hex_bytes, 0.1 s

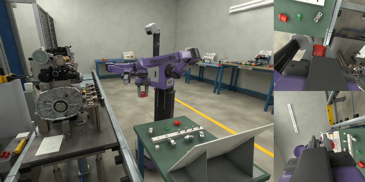R -88 253 1042, -6 13 -99, -1 99 13, 26. L 36 325 929, 0 100 0, -95 0 -30, 41. Base. Camera 587, -1 30 95, 100 2 0

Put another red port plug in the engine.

72087388E7EE7517F0B9F8038097F9800800800AB5800800800
